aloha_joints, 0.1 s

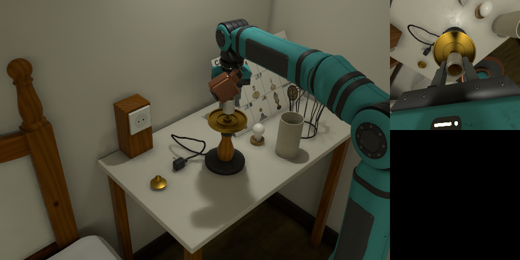R joints 14 -2 100 0 83 -160, 617 -142 244, 0 0 -100, -57 -82 0, 38. Camera -117 668 938, 60 -54 -59, -67 -74 1
[0.250, -0.038, 1.738, 0.001, 1.441, -2.786, 0.34]

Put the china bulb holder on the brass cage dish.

[0.247, -0.037, 1.751, 0.001, 1.429, -2.790, 0.25]
